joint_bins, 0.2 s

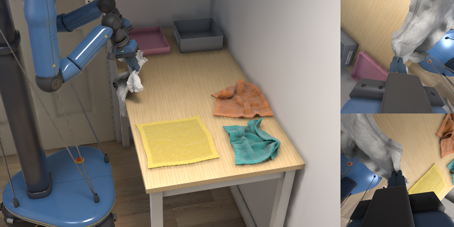R joints -32 -12 131 -12 -100 -33, 383 -77 151, 37 0 -93, 81 -48 33, 4. L joints -26 -14 133 -9 -99 -44, 383 109 151, 37 0 -93, -85 -39 -34, 3. Torso joints 715. Base. Camera 200 -1659 1093, 16 79 -60, 98 -21 0

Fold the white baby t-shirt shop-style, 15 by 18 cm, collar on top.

128 128 127 128 129 128 15 128 128 127 128 129 128 14 143 128 128 128
